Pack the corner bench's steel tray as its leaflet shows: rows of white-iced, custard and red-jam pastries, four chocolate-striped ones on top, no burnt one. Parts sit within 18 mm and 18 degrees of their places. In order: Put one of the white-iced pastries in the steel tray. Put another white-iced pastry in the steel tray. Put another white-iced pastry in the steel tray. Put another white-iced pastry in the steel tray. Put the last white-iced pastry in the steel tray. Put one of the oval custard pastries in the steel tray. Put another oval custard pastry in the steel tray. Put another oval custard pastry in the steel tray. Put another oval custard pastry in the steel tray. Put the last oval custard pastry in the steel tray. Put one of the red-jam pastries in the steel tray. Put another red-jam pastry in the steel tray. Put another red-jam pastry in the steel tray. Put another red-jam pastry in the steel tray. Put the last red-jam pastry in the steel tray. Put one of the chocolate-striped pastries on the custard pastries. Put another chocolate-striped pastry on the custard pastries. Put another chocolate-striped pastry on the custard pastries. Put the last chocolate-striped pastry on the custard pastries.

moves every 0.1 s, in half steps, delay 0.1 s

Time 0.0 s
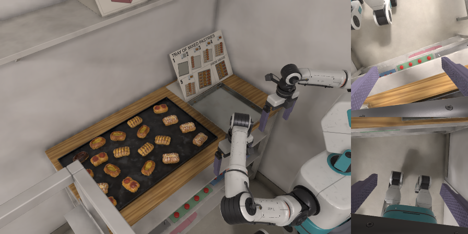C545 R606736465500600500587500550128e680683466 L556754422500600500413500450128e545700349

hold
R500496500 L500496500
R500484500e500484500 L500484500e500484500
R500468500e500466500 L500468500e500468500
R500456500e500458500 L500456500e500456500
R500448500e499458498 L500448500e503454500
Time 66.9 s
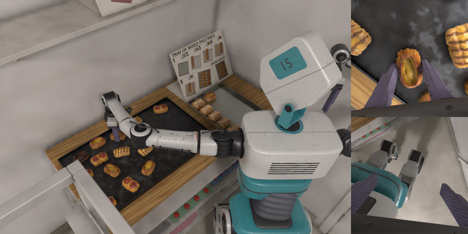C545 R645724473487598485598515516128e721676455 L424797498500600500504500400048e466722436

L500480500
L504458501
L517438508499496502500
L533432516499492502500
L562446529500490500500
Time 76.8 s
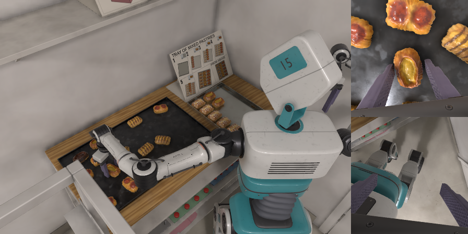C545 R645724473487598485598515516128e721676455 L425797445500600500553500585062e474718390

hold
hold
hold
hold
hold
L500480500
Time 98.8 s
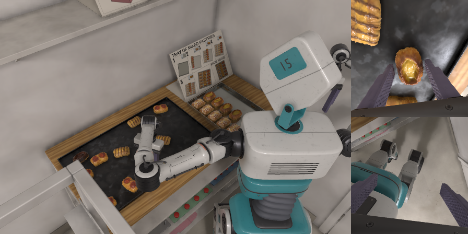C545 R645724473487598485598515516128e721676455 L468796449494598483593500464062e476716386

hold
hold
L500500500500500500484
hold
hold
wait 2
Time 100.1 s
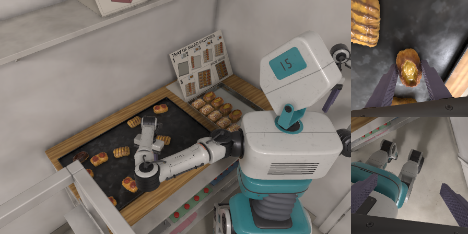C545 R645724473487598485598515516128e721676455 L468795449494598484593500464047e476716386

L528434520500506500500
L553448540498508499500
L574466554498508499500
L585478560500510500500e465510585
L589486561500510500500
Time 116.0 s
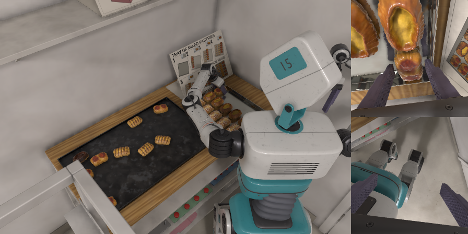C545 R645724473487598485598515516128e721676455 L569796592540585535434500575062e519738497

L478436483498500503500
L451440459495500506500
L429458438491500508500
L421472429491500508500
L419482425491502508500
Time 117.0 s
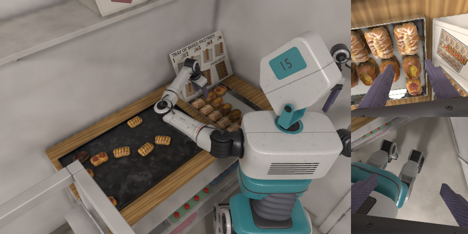C545 R645724473487598485598516516128e721676455 L535778562527593526434499575062e488730479

L416498423491502508500
L416498423491500508500
L416498423490500510500
L416500425490500510500
L416500425491500508500
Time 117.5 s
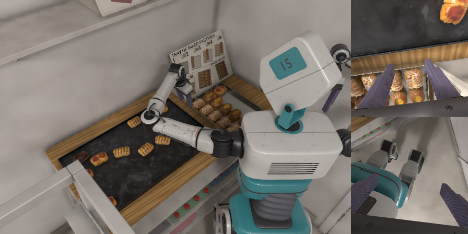C545 R645724473487598485598515516128e721676455 L512777541520596518434499575062e475727461

L416500425491502508500
L416498425490502510500
L416500425490500510500
L416500425491500508500
L416500425491500508500
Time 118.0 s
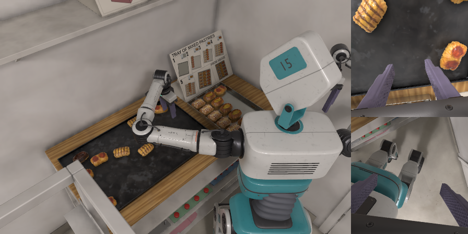C545 R645724473487598485598515516128e721676455 L489777521512599511434500575062e468723443

L416500425493500509500
L416502425491500511500
L416502425490500510500
L416500425491500508500
L416500425493500509500
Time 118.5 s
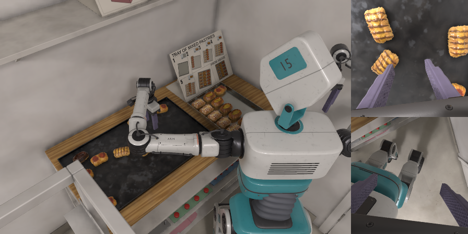C545 R645724473487598485598515516128e721676455 L466777500504600503434500575062e465718425

L416502425491500511500e504486450
L416502425491500511500e505490458
L415500427493500509500e506494461
L415500427493500509500e507492462
L416502425493500509500e508484468
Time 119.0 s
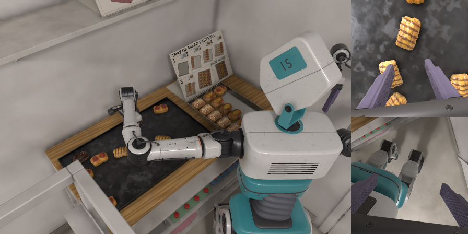C545 R645724473487598485598515516128e721676455 L443778480495600496434500575062e467714411

L416504425491500511500e508486471
L416502425491500511500
L415504427493500509500
L416506425493500509500
L416506428493500509500
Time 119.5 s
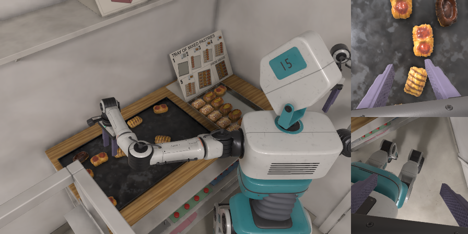C545 R645724473487598485598515516128e721676455 L420779459487599489434500576062e469711404

L415508427491500511500
L418512427491500511500e498506499
L422516430493500509500
L434522445494500508500
L451530459494500508500
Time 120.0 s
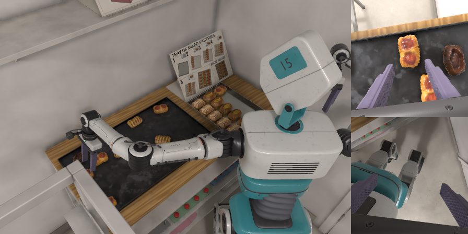C545 R645724473487598485598515516128e721676455 L398782440480596482434501575062e469711403

L472524478
L489510494499500504500
hold
hold
L500506500
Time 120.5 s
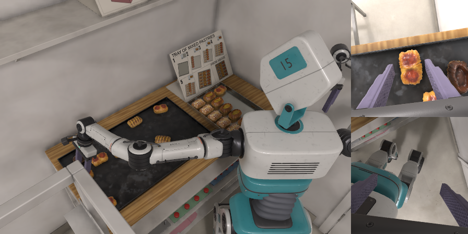C545 R645724473487598485598515516128e721676455 L393786436476595480434500575062e469711405

L500530503500502500500
L502552504501504498500
L502550504
L502536501
L500518500
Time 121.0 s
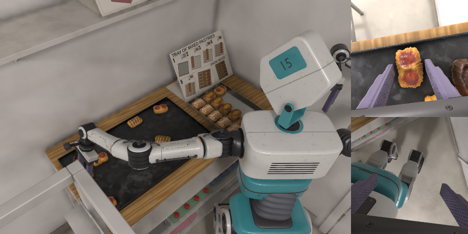C545 R645724473487598485598515516128e721676455 L394795436477595480436500577062e468713406

hold
hold
L500500500500500500484
hold
hold
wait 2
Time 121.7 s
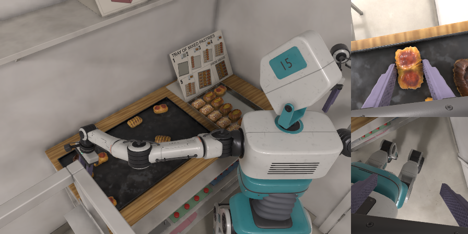C545 R645724473487598485598515516128e721676455 L393797436477595480436500577051e468713407

hold
hold
hold
L500480500
L503458502500502500500
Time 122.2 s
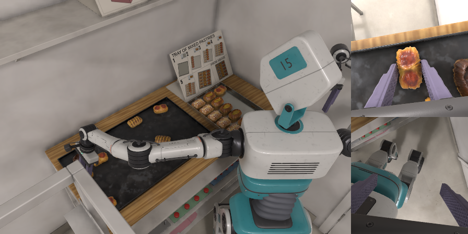C545 R645724473487598485598515516128e721676455 L393796436477595480436500577047e468713407

L514442508500510500500
L528438520500518500500e511490467
L550452537500526500500
L567470554500534500500
L576480558498538499500
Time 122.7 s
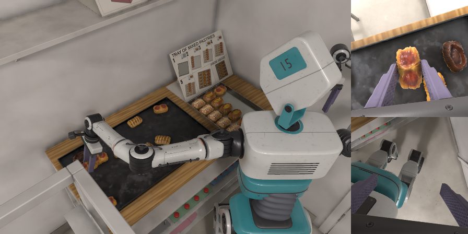C545 R645724473487598485598515516128e721676455 L402782442473595485449500586047e470710399

L578486560498536499500
L578492560500536500500
L579494561501538498500
L579494561500538497500e501504496
L578496562500536497500e496508505
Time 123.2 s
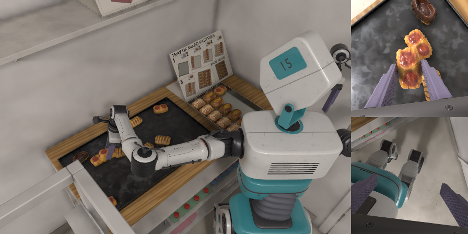C545 R645724473487598485598515516128e721676455 L423779458469595494482500598047e473706394

L578498562501536498500e495506509
L579498561501538498500e494504513
L579496561501538498500e492510517
L581498559498536499500
L579498561498536499500
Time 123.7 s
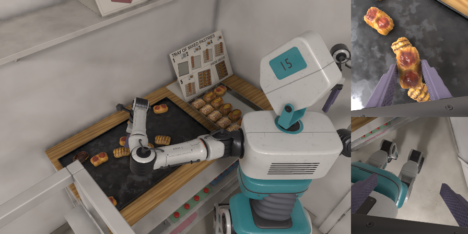C545 R645724473487598485598515516128e721676455 L444778475469595505517500599047e472708396

L578500560501536498500
L578500560501538498500
L578498560500538500500
L579498561500536500500
L579500561500536497500
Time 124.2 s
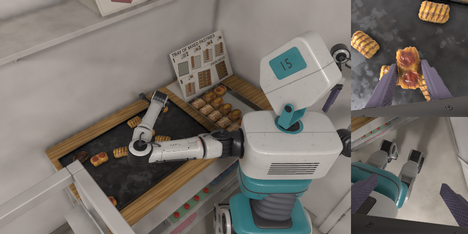C545 R645724473487598485598515516128e721676455 L466778492473595515550501587047e468711407

L578500560500538497500
L578500560500538500500
L579500561500536500500
L579500561501536498500
L578500560501536498500
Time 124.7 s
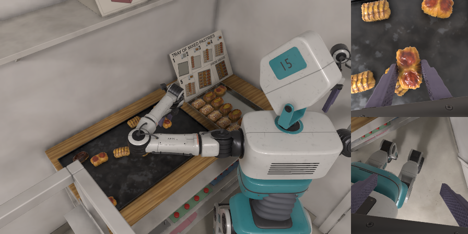C545 R645724473487598485598515516128e721676455 L488778508480595523577501564047e465718425

L578500560501538498500
L579500561500538500500
L579500561502536501500e519522579
L578500560503536500500e524512576
L578500560501538498500
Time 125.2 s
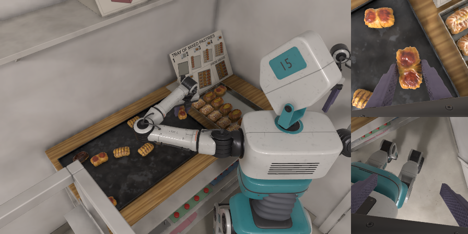C545 R645724473487598485598515516128e721676455 L509778525489595529594501534047e469725446

L581502559501538498500
L581502559501536498500
L578502560500536500500
L578502560500536500500
L578502560503538500500
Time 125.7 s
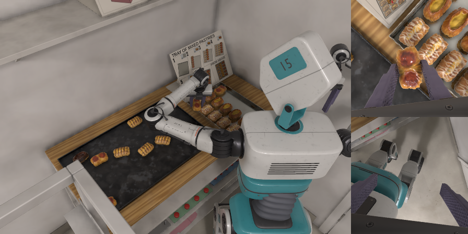C545 R645724473487598485598515516128e721676455 L531778541500596530600500499047e478729466

L578502560503538500500
L578504560501536498500
L581504559501536498500
L581504559503536500500
L578506560503536500500
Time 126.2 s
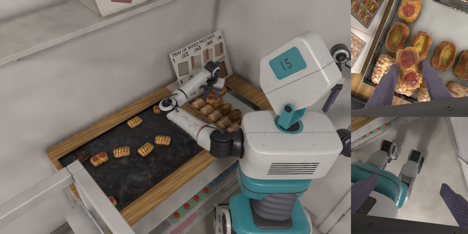C545 R645724473487598485598515516128e721676455 L552779557511595528593500465047e493731483

L578508560501536498500
L578510560501536498500
L576514558503536500500
L572518555503536500500
L558524543503530500500
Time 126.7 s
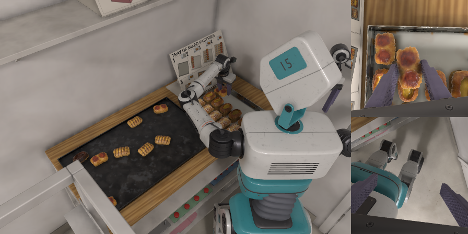C545 R645724473487598485598515516128e721676455 L573783573520595523576500435047e515731496

L539528531503522500500
L519520518501512498500
hold
L500500500
hold
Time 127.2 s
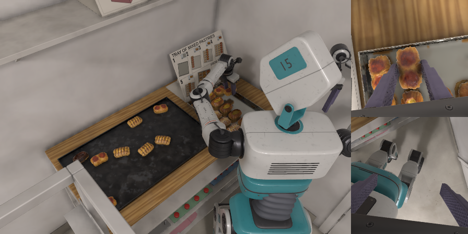C545 R645724473487598485598515516128e721676455 L581787579524595520566499424047e528730500

hold
hold
L499520502502500501500
L498540503
L498546503
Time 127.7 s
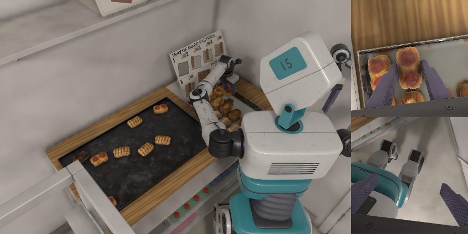C545 R645724473487598485598515516128e721676455 L581790579523595520566500425047e528731500

L499538502
L500520500
L500506500
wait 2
L498500499500500500515
hold
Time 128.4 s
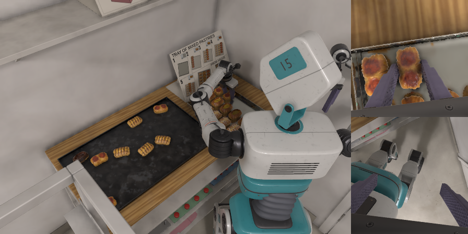C545 R645724473487598485598515516128e721676455 L580797579523595521566500425047e528735500

hold
hold
hold
hold
L500482500
L498452499
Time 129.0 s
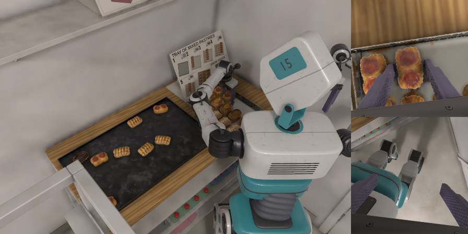C545 R645724473487598485598515516128e721676455 L580797579523595521566500425062e528735500

L484436482
L459440452
L438454430497502500500
L430470418496502502500
L428482414496502502500
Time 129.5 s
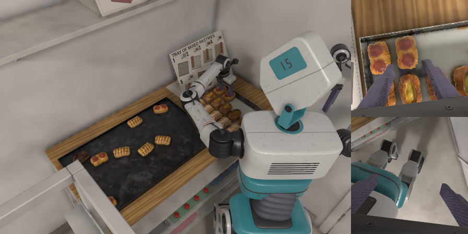C545 R645724473487598485598515516128e721676455 L572783570523595521566501424062e514731496

L428488414
L426490413496502502500
L426494413
L426494413496502502500
L425494415
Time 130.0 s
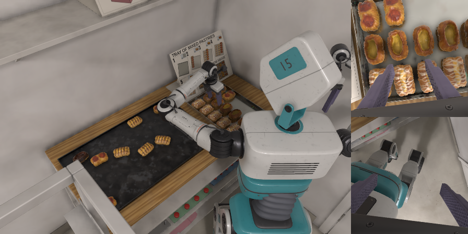C545 R645724473487598485598516516128e721676455 L553779547521596520565501424062e489731480

L426496413496502502500
L426498413496504502500
L426498413
L425498415
L425498415496502502500
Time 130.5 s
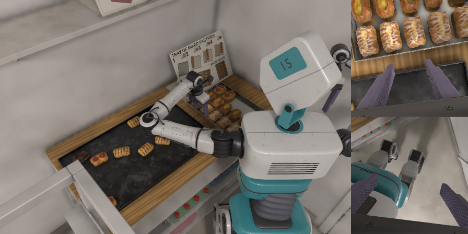C545 R645724473487598485598516516128e721676455 L533777524521596518563501423062e472728455

L426500413
L426500413496502502500
L426498413
L426498416497502500500
L426500416496502502500e515462384
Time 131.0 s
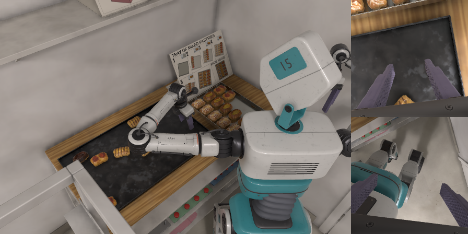C545 R645724473487598485598515516128e721676455 L512777501520597516562501422062e466717423

L426500416
L426500416498502503500
L426502413
L426500416
L426500416497502500500
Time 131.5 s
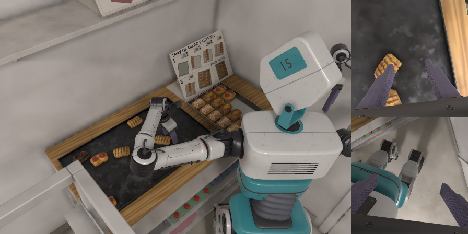C545 R645724473487598485598515516128e721676455 L492777477518597515561501421062e474707393

L426502416496502502500e542496434
L426502416498502503500
L425502415498502503500
L425502415
L426504416498502503500
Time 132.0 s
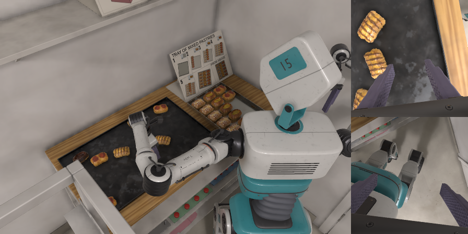C545 R645724473487598485598515516128e721676455 L472777454518597514560500420062e486705375

L426504416
L426504416498502503500e518508481
L426504416e510512487
L426506416498500503500
L426508416498502503500
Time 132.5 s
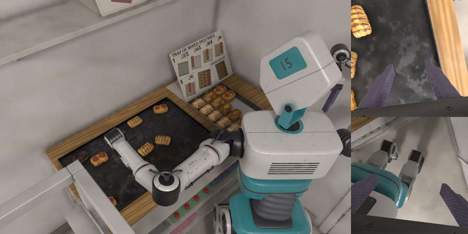C545 R645724473487598485598515516128e721676455 L452778431517598513559501419062e492706368

L426510416498502503500
L427514419
L428516420496502505500
L438522430
L455530451
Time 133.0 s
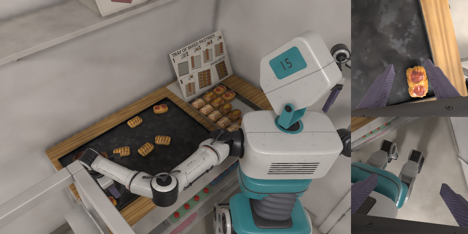C545 R645724473487598485598515516128e721676455 L433781408515598511558501418062e490708369

L471528472
L486514489
hold
hold
hold
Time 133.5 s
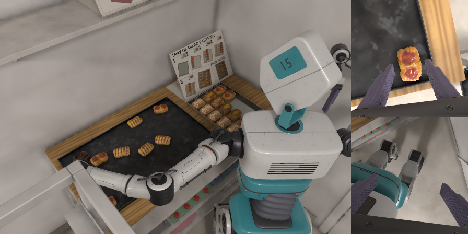C545 R645724473487598485598515516128e721676455 L426786400514598511557500418062e488711371

L500526503497500500500
L500550503e496524502
L499550504e496526502
L499534502e496520502
L500518500
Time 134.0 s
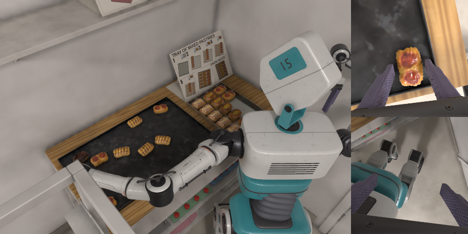C545 R645724473487598485598515516128e721676455 L426794401514599509557499418062e487715372

L500506500
hold
hold
L500500500500502500484
hold
L500500500500500500500
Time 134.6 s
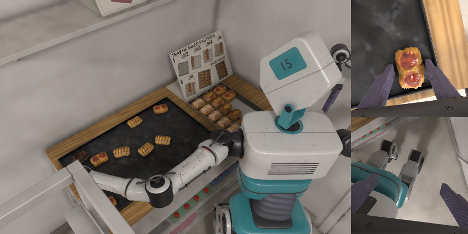C545 R645724473487598485598515516128e721676455 L426796401514599509557500418062e487716372

hold
hold
hold
hold
hold
L500480500
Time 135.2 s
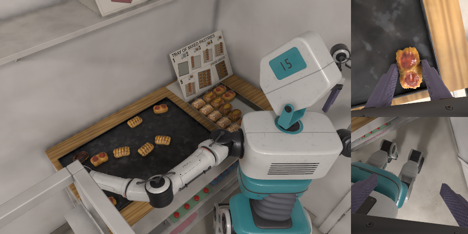C545 R645724473487598485598515516128e721676455 L426796401514599509557500418048e487716372

L503458502
L514442514
L529438528
L548450549500498500500
L567468566
